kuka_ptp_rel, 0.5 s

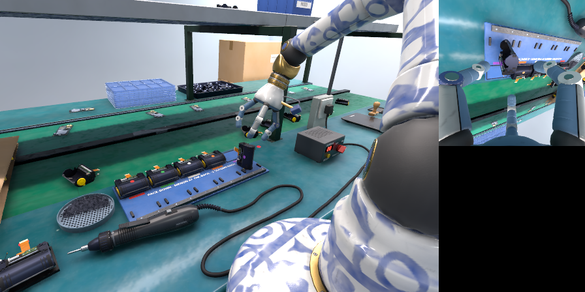R joints 71 47 48 91 -9 60 -95, 491 -218 123, 14 41 -90, 34 83 43, 85, tips 0 -50 146, 43 25 146, -44 25 147. Torso joints 478. Base. Camera 41 283 399, 69 -57 -44, -63 -78 3

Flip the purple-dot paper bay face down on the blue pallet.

PTP_REL {A1 -18.50, A2 -17.47, A3 -13.87, A4 14.43, A5 -12.55, A6 -15.80, A7 32.41}
GRIP(85.4)
